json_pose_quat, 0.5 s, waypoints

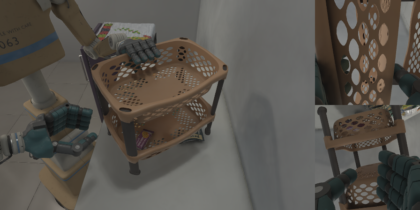R 589 -88 353, 32 90 -30, -88 40 25, 42, tips 0 -35 180, 43 32 184, 14 32 184, -14 32 184, -43 32 184. L 601 216 435, 94 -35 1, 1 -1 -100, 81, tips 0 58 180, 43 -49 183, 14 -49 183, -14 -49 183, -43 -49 183. Camera 1059 -298 892, -45 57 -69, 79 61 -1
{"right": {"position": [0.589, -0.088, 0.353], "rotation": [0.436, -0.375, 0.712, 0.403], "gripper": 0.042, "thumb": [0.000, -0.035, 0.180], "index": [0.043, 0.032, 0.184], "middle": [0.014, 0.032, 0.184], "ring": [-0.014, 0.032, 0.184], "little": [-0.043, 0.032, 0.184]}, "left": {"position": [0.601, 0.216, 0.435], "rotation": [0.407, -0.402, 0.576, -0.584], "gripper": 0.081, "thumb": [0.000, 0.058, 0.180], "index": [0.043, -0.049, 0.183], "middle": [0.014, -0.049, 0.183], "ring": [-0.014, -0.049, 0.183], "little": [-0.043, -0.049, 0.183]}}

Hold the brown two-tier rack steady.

{"right": {"position": [0.582, -0.105, 0.357], "index": [0.043, 0.032, 0.183], "middle": [0.014, 0.033, 0.184], "ring": [-0.014, 0.033, 0.184], "little": [-0.043, 0.032, 0.183]}, "left": {"position": [0.601, 0.215, 0.438], "rotation": [0.412, -0.398, 0.569, -0.590], "gripper": 0.067, "thumb": [0.000, 0.043, 0.179], "index": [0.043, -0.047, 0.183], "middle": [0.014, -0.047, 0.183], "ring": [-0.014, -0.047, 0.183], "little": [-0.043, -0.048, 0.183]}}
